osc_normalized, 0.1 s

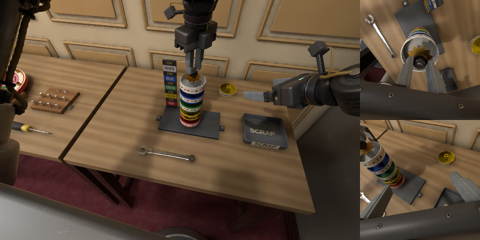R 558 -116 250, 59 57 -57, 69 -72 0, 110. L 572 95 276, 0 0 -100, 83 -56 0, 25. Base. Head 15 50. Camera 125 20 567, 62 17 -77, 26 -97 0

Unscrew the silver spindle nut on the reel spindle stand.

[0.000, 0.000, 0.000, 0.000, 0.000, 0.000, -1.00, -0.002, -0.001, 0.000, 0.000, 0.001, -0.335, 0.55, 0.000, 0.000, 0.000, 0.000, 0.000]
